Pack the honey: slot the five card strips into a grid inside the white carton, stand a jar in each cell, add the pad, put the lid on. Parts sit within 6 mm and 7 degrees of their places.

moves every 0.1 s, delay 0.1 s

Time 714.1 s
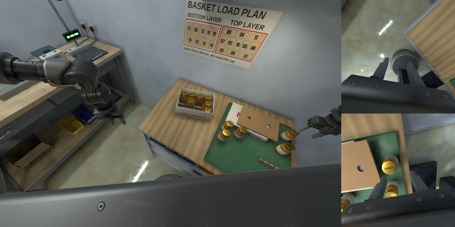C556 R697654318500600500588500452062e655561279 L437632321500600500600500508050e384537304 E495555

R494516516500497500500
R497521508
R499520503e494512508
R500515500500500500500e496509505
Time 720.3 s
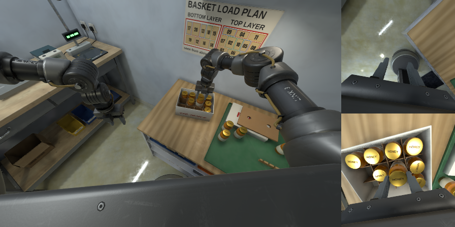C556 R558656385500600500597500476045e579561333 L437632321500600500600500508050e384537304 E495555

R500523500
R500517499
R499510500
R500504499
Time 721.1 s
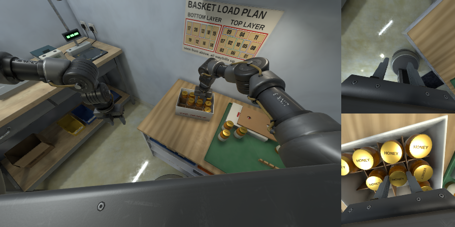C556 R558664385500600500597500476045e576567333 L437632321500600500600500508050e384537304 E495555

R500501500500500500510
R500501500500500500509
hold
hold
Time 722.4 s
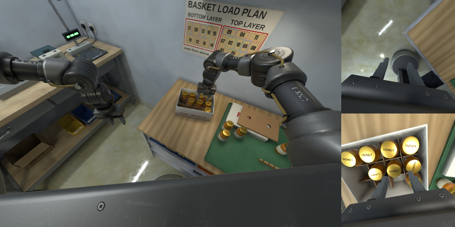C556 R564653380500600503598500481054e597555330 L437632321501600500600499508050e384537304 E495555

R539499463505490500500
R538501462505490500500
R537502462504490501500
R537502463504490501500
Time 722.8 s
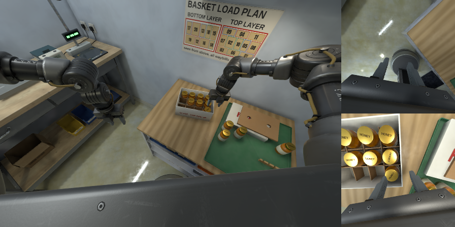C556 R578652366499600510600501494062e615552322 L436632321500600500600500508050e384537304 E495555

R538502463504490500500
R538502462504490500500
R538502462505490500500
R539502462505490500500e542500451
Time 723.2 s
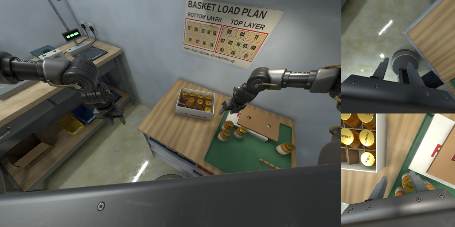C556 R596653348497599517599501511062e641553300 L436632321500600500600500508050e384537304 E495555

R538502462504490500500e538502447
R534501466504491501500e533508444
R530501470504492501500
R522501478503494500500
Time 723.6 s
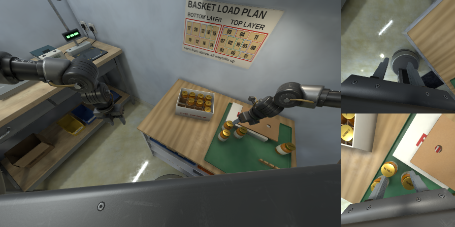C556 R612653333493597523597501525062e656554277 L436631321500600500600500508050e384537304 E495555

R514501486502496500500
R507501493
R503500497
hold
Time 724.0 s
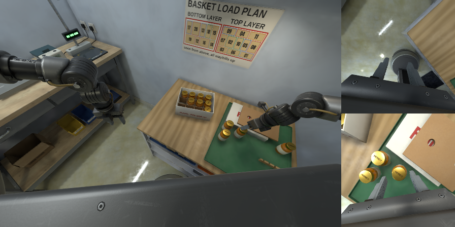C556 R617653327492596525595500530062e659555270 L436631321500600500600500508050e384536304 E495555

hold
hold
R500505501
R500511501
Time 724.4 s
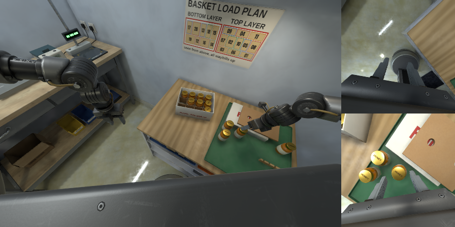C556 R617653327492596525595500530062e659555270 L436631321500600500600500508050e384536304 E495555

R500518501
R500521501
R499518501
R499513501
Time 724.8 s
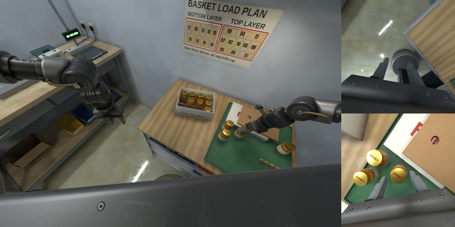C556 R617661328492597525595500530062e657557274 L437631321500600500600500508050e384536304 E495555

R499507500
hold
hold
R500500500500500500472
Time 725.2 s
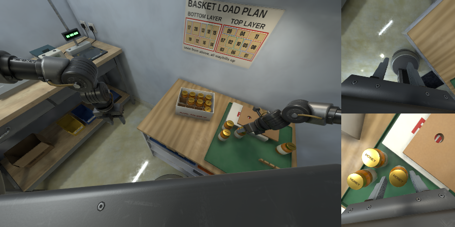C556 R617663328492597525595500530062e657558275 L437631321500600500600500508050e384536304 E495555

hold
hold
R500499500
hold
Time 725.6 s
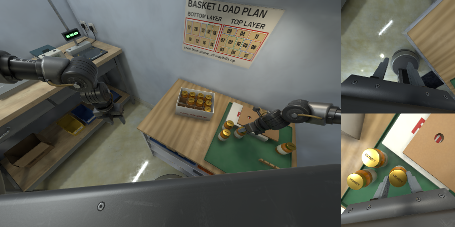C556 R617664328492597525595500530045e657558275 L436631321500600500600500508050e384536304 E495555

R501499499
hold
R500499500
hold
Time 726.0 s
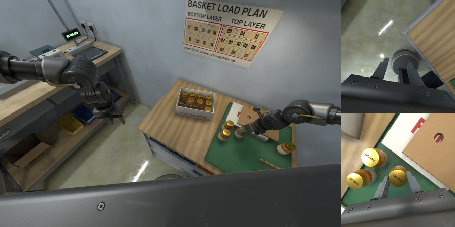C556 R617664328492597525595500530045e657558274 L436631321500600500600500508050e384536304 E495555

hold
hold
hold
R499498500
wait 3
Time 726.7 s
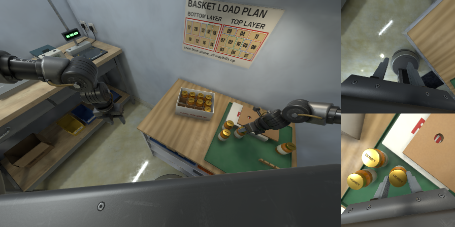C556 R617663328492597525595500530045e657558275 L436631321500600500600500508050e384536304 E495555

R500491500
R500480500
R499467499
R498455500
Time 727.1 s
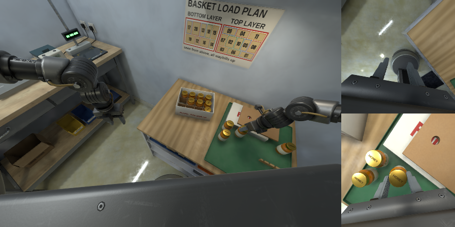C556 R617658328492597525595500530045e657557273 L436631321500600500600500508050e384536304 E495555

R495451503500499500500
R489453508500498500500
R477464517500496500500e491484523
R466476525500495500500
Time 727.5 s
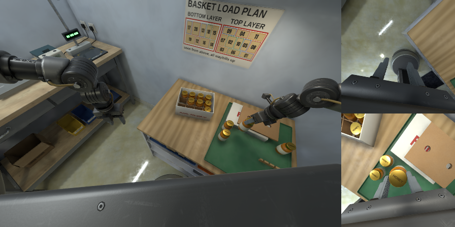C556 R612638332491596525594500533045e657551273 L436632321500600500600500508050e384537304 E495555

R458487531500493499500
R455495532500493499500
R454498532500493500500
R454498532500493501500
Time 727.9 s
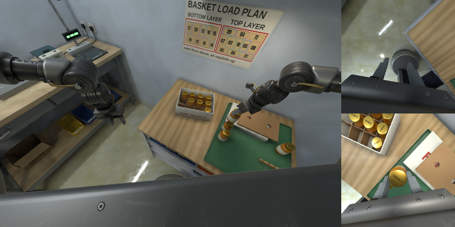C556 R594635345490597523591500542045e646547293 L437632321500600500600500508050e384537304 E495555

R455498532501493501500e465493542
R456498532501493500500e462495540
R455498532501493500500e461498537
R454498532500493500500e458499535
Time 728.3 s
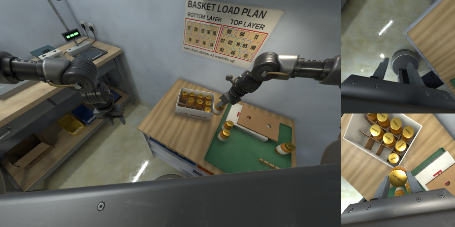C556 R574635359487597522586500552045e630546311 L436632321500600500600500508050e384537304 E495555

R455498532500493500500e458499531
R454498532501492500500e455500529
R456498531501493500500e456500525
R456499531501493500500e453501523
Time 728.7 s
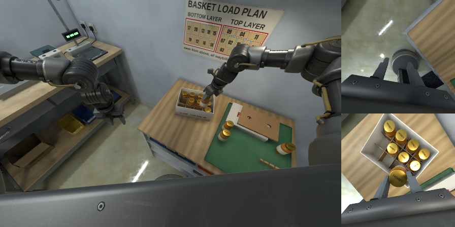C556 R557635371485597520580500560045e616545321 L437632321500600500600500508050e384537304 E495555

R456499532501493500500e452501520
R456498532501493500500
R458497530500493500500
R464499526500494500500
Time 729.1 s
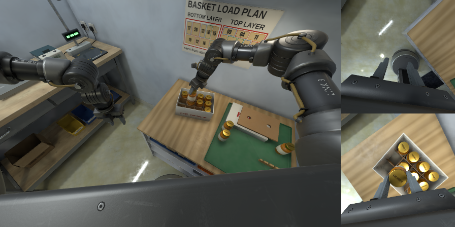C556 R536635386482597518573500569045e589547332 L437632321500600500600500508050e384537304 E495555

R472499520501496500500
R482498513501497500500
R492498506
hold
